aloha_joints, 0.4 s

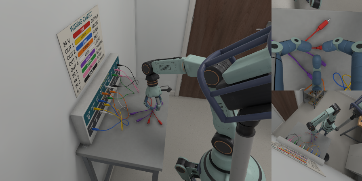R joints 14 5 98 14 85 -96, 367 -37 72, -28 27 -92, 25 95 20, 23, tips 0 -19 133, 17 10 133, -16 10 133. Torso joints 89. Base. Camera 131 664 829, 35 -68 -64, -89 -45 -2
[0.253, 0.086, 1.709, 0.245, 1.481, -1.671, 0.16, 0.000, -0.019, 0.133, 0.017, 0.010, 0.133, -0.016, 0.010, 0.133, 0.089, 0.000, 0.000, 0.000]

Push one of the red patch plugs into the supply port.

[0.232, 0.079, 1.735, 0.217, 1.479, -1.735, 0.16, 0.000, -0.020, 0.133, 0.017, 0.010, 0.133, -0.017, 0.009, 0.133, 0.089, 0.000, 0.000, 0.000]
